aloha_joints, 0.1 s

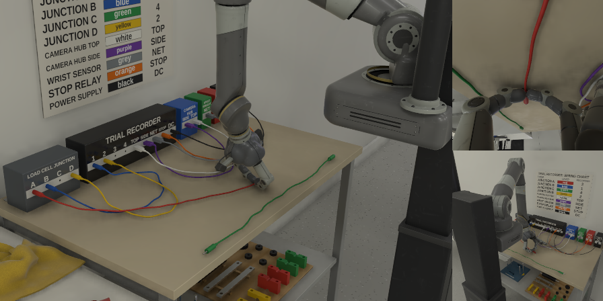R joints -24 58 -4 122 -63 25 87, 407 18 7, -6 -41 -91, 97 -26 6, 0, tips 0 -15 158, 30 126 155, 0 8 161, -30 125 157. Torso joints 945. Base. Camera -388 1323 761, 52 -76 -40, -82 -58 3
[-0.421, 1.018, -0.073, 2.131, -1.095, 0.432, 1.524, 0.00, 0.000, -0.015, 0.158, 0.030, 0.126, 0.155, 0.000, 0.008, 0.161, -0.030, 0.125, 0.157, 0.945, 0.000, 0.000, 0.000]

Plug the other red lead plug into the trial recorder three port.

[-0.412, 1.012, -0.064, 2.131, -1.090, 0.446, 1.502, 0.00, 0.000, -0.013, 0.157, 0.030, 0.121, 0.160, 0.000, 0.001, 0.157, -0.030, 0.121, 0.160, 0.945, 0.000, 0.000, 0.000]
